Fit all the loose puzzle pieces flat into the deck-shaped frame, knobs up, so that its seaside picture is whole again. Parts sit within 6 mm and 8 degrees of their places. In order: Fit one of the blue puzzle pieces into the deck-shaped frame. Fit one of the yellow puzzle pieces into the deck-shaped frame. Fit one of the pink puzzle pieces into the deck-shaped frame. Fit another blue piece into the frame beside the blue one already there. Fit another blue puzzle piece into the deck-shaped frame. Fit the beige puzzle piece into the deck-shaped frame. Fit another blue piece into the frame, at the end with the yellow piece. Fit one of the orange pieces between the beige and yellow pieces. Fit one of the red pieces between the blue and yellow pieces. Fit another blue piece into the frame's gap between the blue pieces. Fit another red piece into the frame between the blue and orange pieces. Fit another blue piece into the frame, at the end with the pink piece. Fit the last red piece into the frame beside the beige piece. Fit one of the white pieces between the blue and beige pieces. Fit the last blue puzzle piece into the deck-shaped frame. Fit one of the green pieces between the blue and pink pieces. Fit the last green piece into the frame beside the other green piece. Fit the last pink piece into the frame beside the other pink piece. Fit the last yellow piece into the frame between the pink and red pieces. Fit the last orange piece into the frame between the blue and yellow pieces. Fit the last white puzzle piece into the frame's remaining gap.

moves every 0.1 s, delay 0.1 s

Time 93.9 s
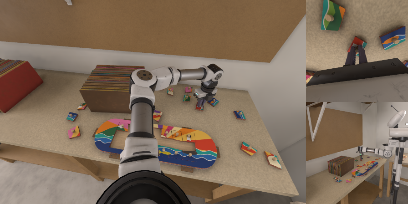C546 R568646380500600500594500534010e487571340 E490547

R501499500
R501493500
R500486500
R498475497500501500500
R496467493500504500500
R492467482500511500500
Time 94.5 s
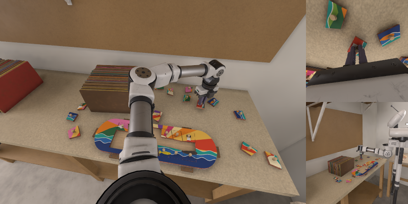C546 R568638379500600500594500533010e487568340 E490547

R486474469500519500500
R479485455500527500500
R474493445499533501500
R472499438499537501500
R471500436499538501500
